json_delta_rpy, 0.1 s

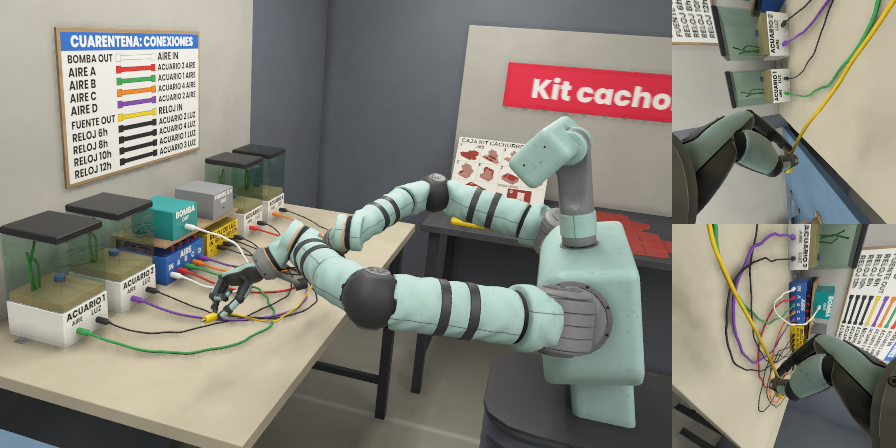R 626 -133 948, -4 -69 -72, 100 -6 0, 0, tips 13 31 104, 14 48 105, 6 37 56. L 705 248 971, 17 67 -72, -97 23 -1, 0, tips 13 -32 104, 14 -47 105, 5 -37 55. Base. Camera 174 1194 1501, 30 -91 -30, -94 -33 7

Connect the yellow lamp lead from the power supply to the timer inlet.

{"right": {"position": {"x": 0.2, "y": -0.6, "z": 13.0}, "rotation": {"roll": -0.1, "pitch": -0.2, "yaw": 1.0}}, "left": {"position": {"x": -17.4, "y": 1.0, "z": 9.0}, "rotation": {"roll": 0.3, "pitch": 0.1, "yaw": 2.8}}}
